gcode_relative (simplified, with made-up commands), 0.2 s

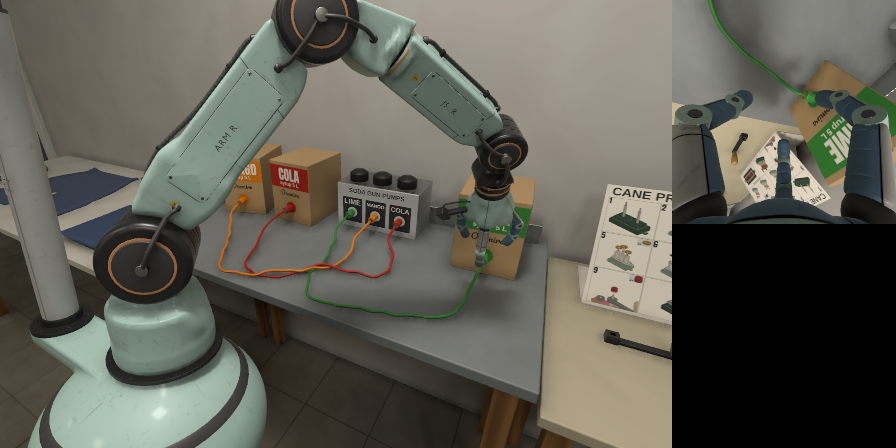R 453 -389 150, 35 0 -94, 94 4 35, 79, tips 0 -48 146, 41 24 147, -42 24 146. Base. Camera -274 -447 532, 78 45 -44, 49 -87 -2

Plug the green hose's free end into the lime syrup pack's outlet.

G91 G1 X-26.1 Y-1.2 Z22.8 A0.0 B0.0 C0.0 S79.9
